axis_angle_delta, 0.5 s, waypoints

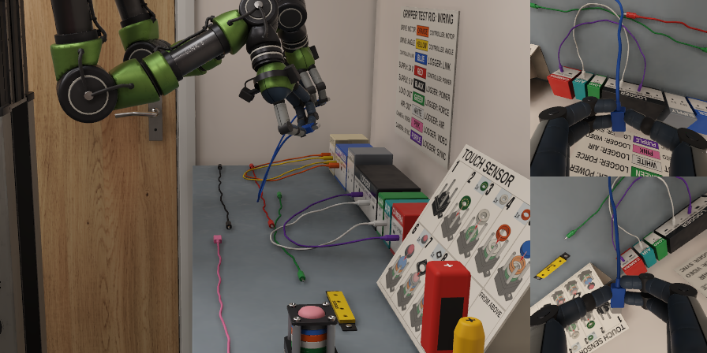R 517 -168 266, 52 12 -85, 35 87 34, 9, tips 0 -15 128, 12 10 130, -12 12 131. L 569 132 271, 36 -12 -93, -12 98 -17, 9, tips 0 14 127, 12 -11 130, -12 -13 131. Base. Camera 377 -1596 527, 4 97 -23, 100 -4 1

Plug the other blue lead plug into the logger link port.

right position: 2.2 5.7 4.6; rotation: -0.10 -0.36 0.93 11.8; gripper: 0.0; thumb: 0.0 0.7 -0.3; index: 0.0 -0.6 -0.3; middle: 0.0 -0.8 -0.3
left position: 1.9 -0.2 2.2; rotation: 0.47 0.30 -0.83 9.0; gripper: 0.0; thumb: 0.0 -0.6 -0.3; index: 0.0 0.6 -0.3; middle: 0.0 0.7 -0.4
base: 0.0 0.0 0.0
